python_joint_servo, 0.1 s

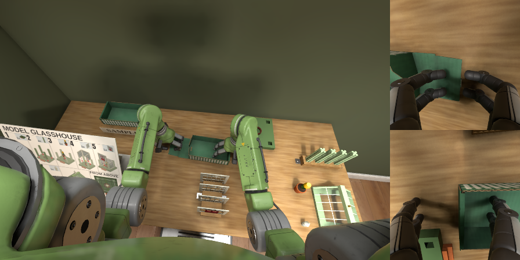R joints -14 -13 33 83 134 129 59, 428 -110 793, 1 1 -100, 3 100 1, 126, tips 19 -74 146, 18 74 147, -18 74 147, -18 -74 146. L joints 4 -24 56 61 53 -117 -56, 436 166 783, -1 -23 -97, 2 97 -23, 30, tips 18 23 130, 18 -23 130, -18 -23 130, -18 22 130. Torso joints 733. Base. Head 8 60. Camera 95 9 1563, 50 7 -87, 14 -99 0
right.servo_j([-0.242, -0.233, 0.581, 1.451, 2.340, 2.249, 1.037])
right.gripper.move(0.126)
right.move_thumb(0.019, -0.074, 0.146)
right.move_index(0.018, 0.074, 0.147)
right.move_middle(-0.018, 0.074, 0.147)
right.move_ring(-0.018, -0.074, 0.146)
left.servo_j([0.075, -0.414, 0.984, 1.066, 0.920, -2.041, -0.969])
left.gripper.move(0.030)
left.move_thumb(0.018, 0.023, 0.130)
left.move_index(0.018, -0.023, 0.130)
left.move_middle(-0.018, -0.023, 0.130)
left.move_ring(-0.018, 0.022, 0.130)
torso.move(0.733)
base.move(0.000, 0.000, 0.000)
head.move(0.140, 1.048)

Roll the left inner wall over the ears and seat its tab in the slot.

right.servo_j([-0.268, -0.221, 0.566, 1.429, 2.309, 2.234, 1.069])
right.gripper.move(0.117)
right.move_thumb(0.018, -0.073, 0.147)
right.move_index(0.018, 0.067, 0.149)
right.move_middle(-0.018, 0.071, 0.148)
right.move_ring(-0.018, -0.074, 0.147)
left.servo_j([0.067, -0.411, 0.982, 1.062, 0.925, -2.034, -0.965])
left.move_thumb(0.018, 0.023, 0.131)
left.move_index(0.018, -0.023, 0.131)
left.move_middle(-0.018, -0.023, 0.131)
left.move_ring(-0.018, 0.023, 0.131)
torso.move(0.732)
head.move(0.139, 1.045)
